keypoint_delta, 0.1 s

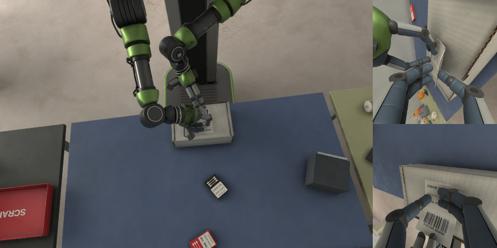R -6 919 364, 45 89 7, -87 45 -20, 11, tips 0 -15 145, 12 14 147, -12 12 146. L -17 896 437, 40 52 -75, -6 84 54, 8, tips 0 14 145, 12 -12 147, -12 -11 146. Base. Camera 1016, -7 92 37, 100 8 0

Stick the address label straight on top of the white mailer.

R499505500505497502496502500t500499500i500503501m500507503 L500501509499507504500491494t500506500i500496500m500496500 B500500500
